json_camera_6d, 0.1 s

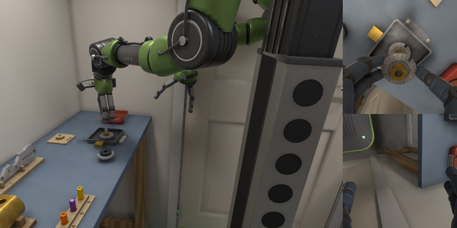R 11 -48 892, -39 85 36, -92 -39 -5, 126, tips 0 -75 146, 12 74 147, -12 74 147. L -235 6 785, -4 93 35, -49 -33 81, 42, tips 0 30 145, 12 -30 147, -12 -29 147. Base. Camera 385, 4 -93 -36
{"right": {"position": [0.011, -0.048, 0.892], "rotation": [-0.096, 0.352, -0.931, -0.918, -0.393, -0.054], "gripper": 0.126, "thumb": [0.000, -0.075, 0.146], "index": [0.012, 0.074, 0.147], "middle": [-0.012, 0.074, 0.147]}, "left": {"position": [-0.235, 0.006, 0.785], "rotation": [-0.870, 0.138, -0.473, -0.491, -0.329, 0.807], "gripper": 0.042, "thumb": [0.000, 0.030, 0.145], "index": [0.012, -0.030, 0.147], "middle": [-0.012, -0.029, 0.147]}, "base": [0.000, 0.000, 0.000]}

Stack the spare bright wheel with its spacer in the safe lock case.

{"right": {"position": [0.011, -0.048, 0.892], "rotation": [-0.096, 0.352, -0.931, -0.918, -0.393, -0.053], "gripper": 0.126, "thumb": [0.000, -0.075, 0.146], "index": [0.012, 0.074, 0.147], "middle": [-0.012, 0.074, 0.147]}, "left": {"position": [-0.235, 0.010, 0.786], "rotation": [-0.871, 0.139, -0.472, -0.490, -0.329, 0.807], "gripper": 0.027, "thumb": [0.000, 0.022, 0.143], "index": [0.012, -0.022, 0.146], "middle": [-0.012, -0.023, 0.146]}, "base": [0.000, 0.000, 0.000]}
